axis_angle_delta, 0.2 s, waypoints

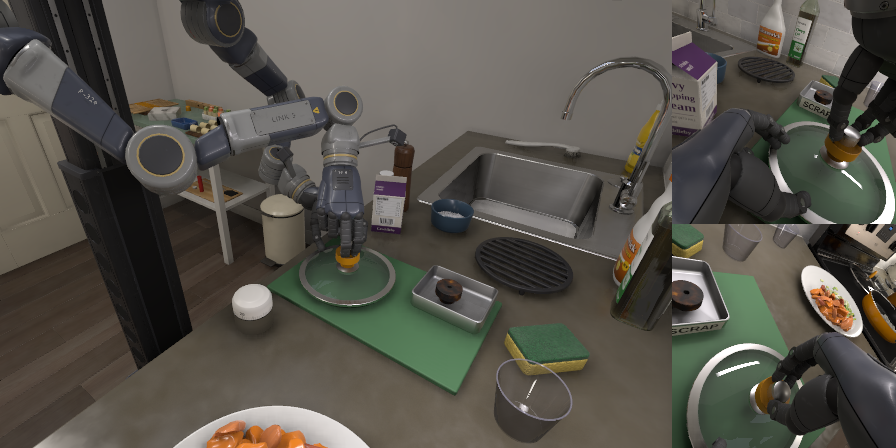R 515 90 85, 0 0 -100, 60 -80 0, 18, tips 15 29 124, 24 62 125, 6 63 126, -10 42 56, -22 41 51. L 460 142 37, 57 -56 -61, -74 -67 -9, 60, tips 19 -10 125, 24 -85 126, 9 -86 124, -9 -40 65, -21 -39 59. Base. Camera 806 -384 461, -48 71 -52, 82 57 2

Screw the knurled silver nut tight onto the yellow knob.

right position: 0.0 0.1 -0.1; rotation: -0.01 0.01 -1.00 10.0; gripper: 0.4; thumb: 0.1 1.3 -0.4; index: -0.1 -0.6 -0.1; middle: 0.0 -0.7 -0.2; ring: -0.1 0.1 0.0; little: 0.1 0.0 0.1
left position: 0.0 0.1 -0.7; rotation: 0.17 0.92 0.35 1.0; gripper: 6.2; thumb: -0.4 0.2 0.0; index: 0.0 0.0 0.0; middle: -0.3 0.0 0.1; ring: 0.0 0.0 0.0; little: 0.0 0.0 0.0
base: 0.0 0.0 0.0
